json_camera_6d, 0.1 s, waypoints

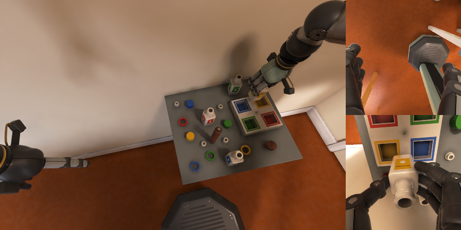R 352 -110 650, 3 36 93, -97 24 -6, 40, tips 0 -28 145, 23 26 146, 0 29 147, -23 25 146. L -307 144 427, 6 41 91, 97 -22 3, 126, tips 0 76 145, 23 -74 147, 0 -74 147, -23 -74 147. Base. Camera 707, -6 -41 -91
{"right": {"position": [0.352, -0.110, 0.650], "rotation": [0.247, 0.902, -0.353, -0.969, 0.242, -0.058], "gripper": 0.040, "thumb": [0.000, -0.028, 0.145], "index": [0.023, 0.026, 0.146], "middle": [0.000, 0.029, 0.147], "ring": [-0.023, 0.025, 0.146]}, "left": {"position": [-0.307, 0.144, 0.427], "rotation": [-0.218, -0.883, 0.416, 0.974, -0.224, 0.035], "gripper": 0.126, "thumb": [0.000, 0.076, 0.145], "index": [0.023, -0.074, 0.147], "middle": [0.000, -0.074, 0.147], "ring": [-0.023, -0.074, 0.147]}, "base": [0.000, 0.000, 0.000]}

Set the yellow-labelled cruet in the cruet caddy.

{"right": {"position": [0.385, -0.099, 0.659], "rotation": [0.272, 0.893, -0.360, -0.962, 0.267, -0.064], "gripper": 0.025, "thumb": [0.000, -0.021, 0.143], "index": [0.023, 0.023, 0.146], "middle": [0.000, 0.021, 0.145], "ring": [-0.023, 0.024, 0.146]}, "left": {"position": [-0.306, 0.144, 0.427], "rotation": [-0.218, -0.884, 0.414, 0.974, -0.223, 0.036], "gripper": 0.126, "thumb": [0.000, 0.076, 0.145], "index": [0.023, -0.074, 0.147], "middle": [0.000, -0.074, 0.147], "ring": [-0.023, -0.074, 0.147]}, "base": [0.000, 0.000, 0.000]}
